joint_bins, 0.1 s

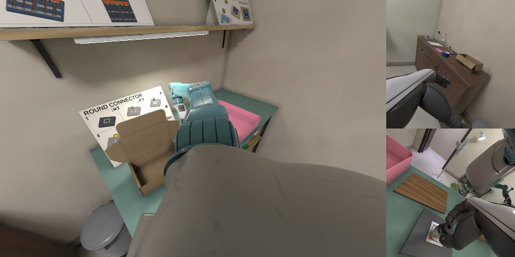R joints -3 82 -2 40 -74 111 15, 184 -679 86, 0 0 -100, -40 92 0, 31, tips 15 24 124, 24 70 125, 7 70 125. L joints -11 17 8 144 32 -63 65, 415 194 145, 38 -77 -52, -86 -50 11, 96, tips 15 12 123, 21 -106 124, 4 -106 125. Torso joints 277. Base. Head -86 39. Camera 86 -85 563, 6 -77 -63, -100 -8 0

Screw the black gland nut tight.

117 153 86 152 161 100 102 83 128 128 128 128 128 128 128 128 128 128 128 128 127 128 129 127 255 128 128 128 128 128 128 128 128 128 129 128 128 128 128 128
